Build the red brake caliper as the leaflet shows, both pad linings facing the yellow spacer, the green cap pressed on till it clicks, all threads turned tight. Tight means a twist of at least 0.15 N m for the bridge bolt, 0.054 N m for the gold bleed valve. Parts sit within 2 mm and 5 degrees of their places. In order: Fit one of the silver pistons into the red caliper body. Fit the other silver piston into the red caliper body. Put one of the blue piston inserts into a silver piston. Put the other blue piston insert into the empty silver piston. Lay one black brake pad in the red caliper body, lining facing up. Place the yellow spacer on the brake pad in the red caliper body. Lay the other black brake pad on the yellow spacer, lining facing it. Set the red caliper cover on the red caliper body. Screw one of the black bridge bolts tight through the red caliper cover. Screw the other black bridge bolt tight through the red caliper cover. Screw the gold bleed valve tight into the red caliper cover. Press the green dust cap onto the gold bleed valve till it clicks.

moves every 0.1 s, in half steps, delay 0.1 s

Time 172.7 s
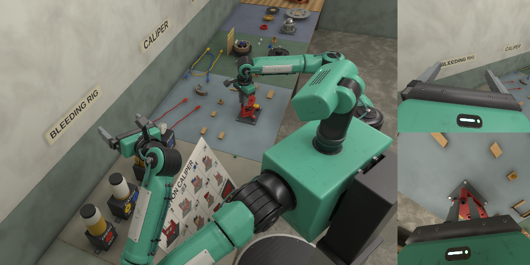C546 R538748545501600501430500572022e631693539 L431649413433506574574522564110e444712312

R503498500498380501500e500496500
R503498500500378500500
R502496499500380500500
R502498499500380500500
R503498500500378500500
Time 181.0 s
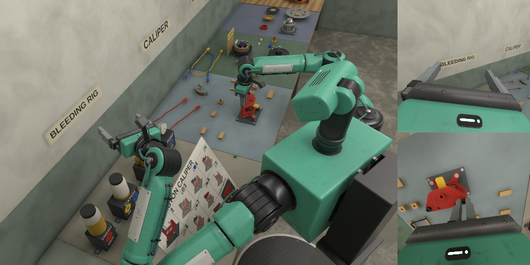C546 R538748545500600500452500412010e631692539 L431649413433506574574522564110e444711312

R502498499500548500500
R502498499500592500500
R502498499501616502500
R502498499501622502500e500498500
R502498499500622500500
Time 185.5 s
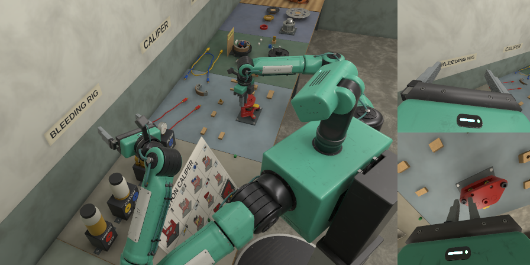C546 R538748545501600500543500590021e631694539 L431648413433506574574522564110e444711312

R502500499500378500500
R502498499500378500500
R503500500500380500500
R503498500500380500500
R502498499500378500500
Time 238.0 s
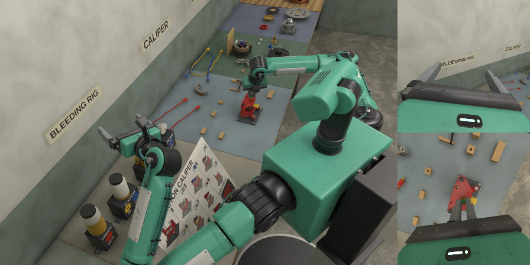C546 R548743553497596529599500512012e644693538 L431649413433506574574522564110e444711312

R502510499
R503514497
R503498497
hold
hold
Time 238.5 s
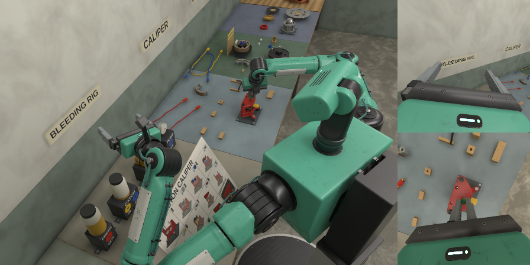C546 R548743553496596529599500512012e644693538 L430649413433506574574522564110e444711312

hold
hold
hold
R503496500
R502492499
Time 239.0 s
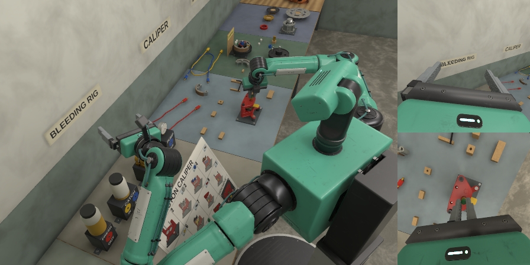C546 R549743553497596529599500511012e644693538 L431649413433506574574522564110e444711312

R502492499
R502494499
hold
hold
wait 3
R502498499497500500500
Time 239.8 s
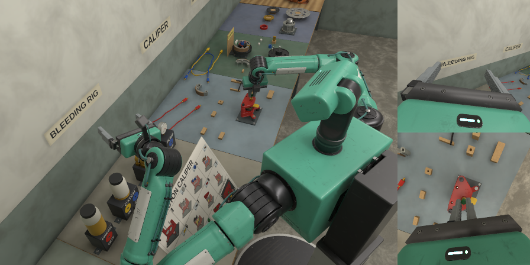C546 R549742553497596529599500511012e644693538 L431649413433506574574522564110e444711312

R502500499493500498500
R502500499488500497500
R502502499485500497500
R502502499486500498500
R502502499490500500500
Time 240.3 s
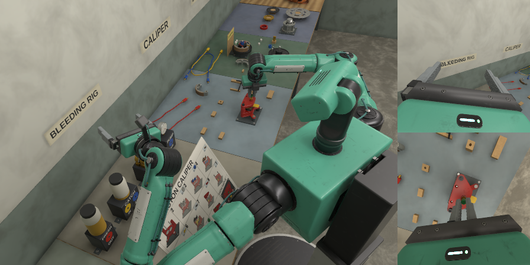C546 R548742553499598519599499511012e643693538 L430649413433506574574522564110e444711312

R504502499494500499500
R504504499
R502508499
R502512499
R502498499500500500500
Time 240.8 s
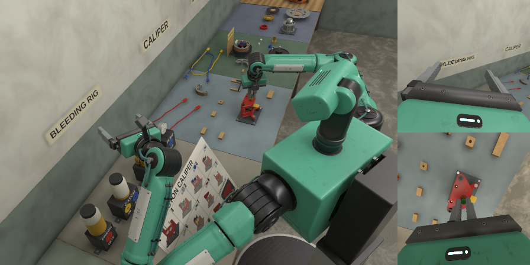C546 R548743553499599517599499511012e642694538 L431648413433506574574522564110e444711312

hold
hold
hold
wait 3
R503502497498500501500
R503504497
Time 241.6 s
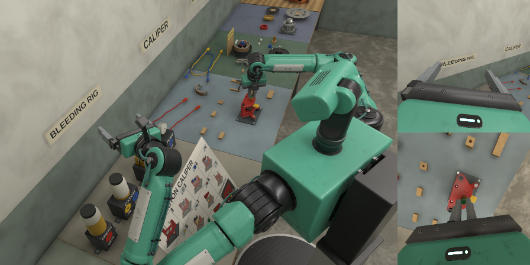C546 R548743553499599517599499511012e643694538 L431649413433506574574522564110e444711312

R503506497
hold
R503506497
hold
hold
hold
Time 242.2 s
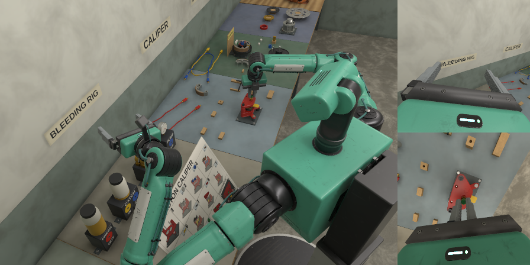C546 R548743553498599517599500511012e643694538 L430649413433506574574522564110e444711312

R503502497
R502502499
hold
R503502500
R503502500
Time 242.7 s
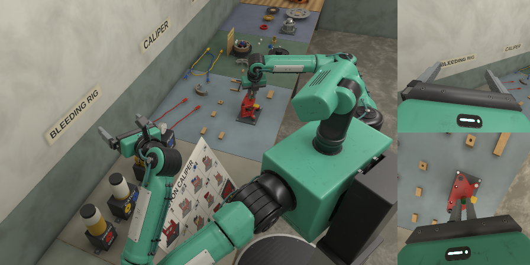C546 R548744553499599516599500512012e643694538 L431648413433506574574522564110e444711312

R502504499503500500500
R502506499
hold
R502508499
hold
R503506500
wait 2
R503500500
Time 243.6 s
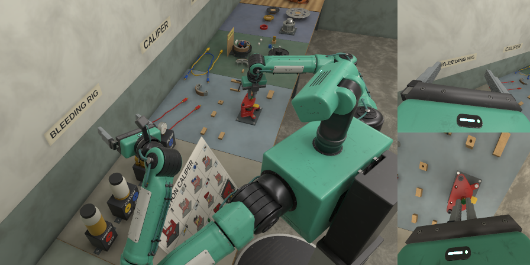C546 R548744553499598517599499512012e643695538 L430649413433506574574522564110e444711312

hold
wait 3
R502500499500500500510
R502500499500500500508
hold
hold
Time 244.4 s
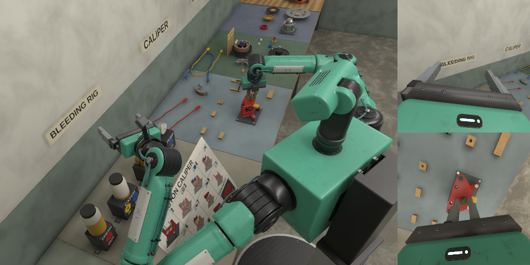C546 R548745553499599517599499512020e643695538 L431649413433506574574522564110e444711312

hold
R503492500
R503486500501500502500
R501482502
R502482499
R501488504
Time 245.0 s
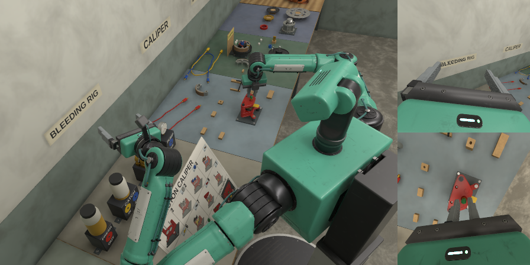C546 R548742554498598518599500512020e643693538 L431648413433506574574522564110e444711312

R500494513
R500498513
hold
R503500500
R503500497500500500487
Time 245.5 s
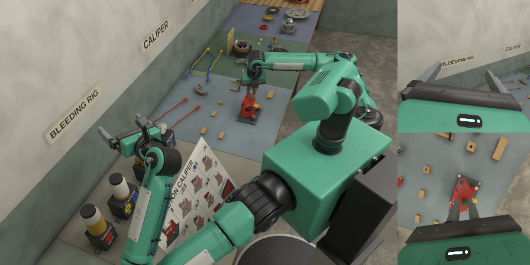C546 R548741556498598518599500512020e642693538 L431649413433506574574522564110e444711312

hold
R502498499
hold
R503500500
R503506500
R502512499
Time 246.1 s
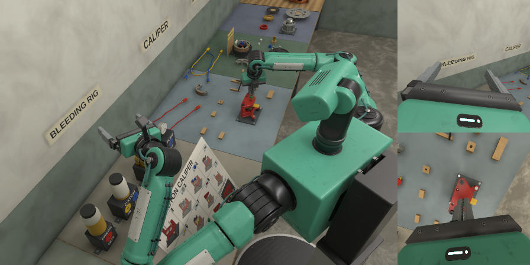C546 R548741556498598518599500511004e642694538 L431649413433506574574522564110e444711312

R502514499
R502518499
R502524499
R502526499
R502528499
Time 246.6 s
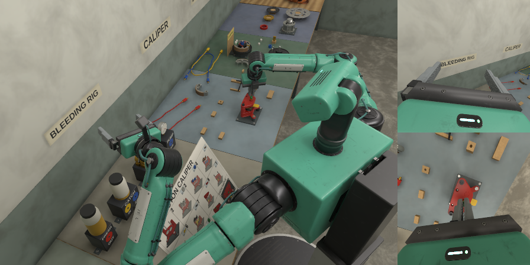C546 R548743556498598518599500511004e642694538 L431648413433506574574522564110e444711312

hold
hold
R502512499
R502496499
R502474499
R503454497500500503504
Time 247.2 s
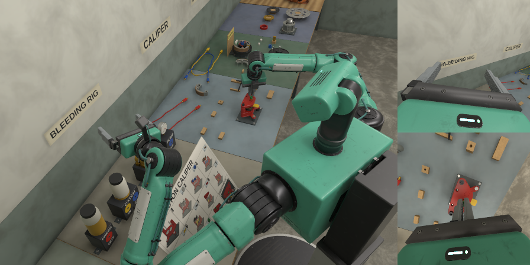C546 R548742556499598517599499511004e642694538 L430649414433506574574522564110e444711312

R507444492
R510446487500500500530
R517444476
R525442464500500500533
R538438449e531468493
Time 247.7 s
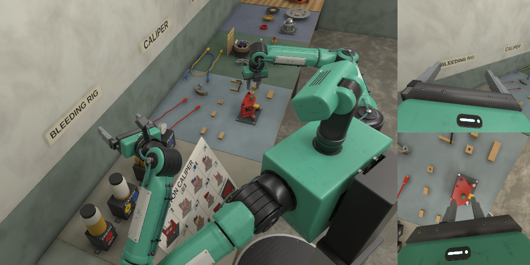C546 R550728552498598517599500512046e645688538 L430648413433506574574522564110e444711312

R545440438e532470492
R547454434
R544472437
R537488447
R530496458
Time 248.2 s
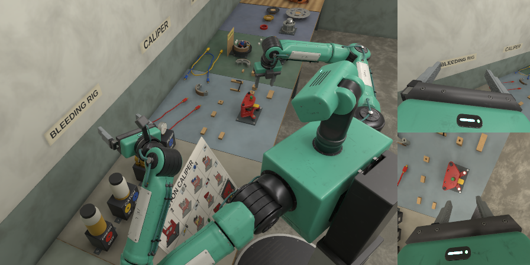C546 R561716536497598518599501512060e654684536 L431648413433506574574522564110e444711312

R522500472
R512498483
R507498489
hold
R503500497
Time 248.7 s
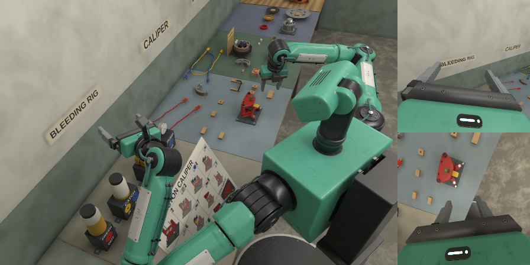C546 R565716531498598517599500512060e656684535 L431648413433506574574522564110e444711312

hold
hold
hold
hold
hold
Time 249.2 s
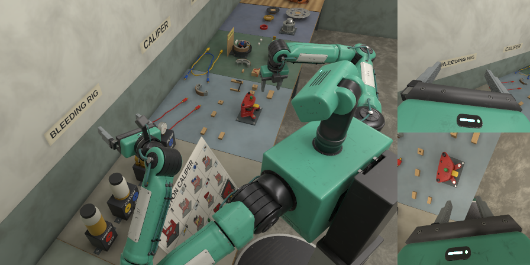C546 R565716531498598517599500511060e656684535 L431648413433506574574522564110e444711312

hold
hold
hold
hold
hold
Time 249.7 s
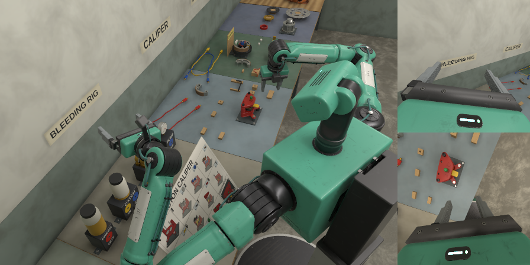C546 R565716531498598517599500511060e656684535 L431648413433506574574522564110e444711312

done
